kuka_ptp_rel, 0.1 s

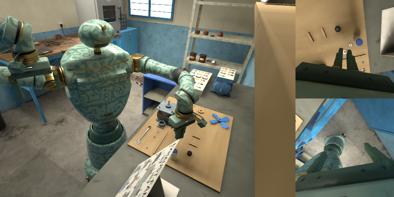R joints 154 64 -93 122 -105 148 -173, 318 -277 316, 0 0 -100, 0 -100 0, 110. L joints 102 28 -79 73 -138 124 1, 612 189 111, 2 1 -100, 1 -100 -1, 12. Torso joints 238. Base. Camera 946 -193 633, -71 44 -56, 51 86 3

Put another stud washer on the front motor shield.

L: PTP_REL {A1 -0.11, A2 3.35, A3 0.66, A4 6.78, A5 0.57, A6 1.29, A7 2.51}
L: GRIP(9.4)
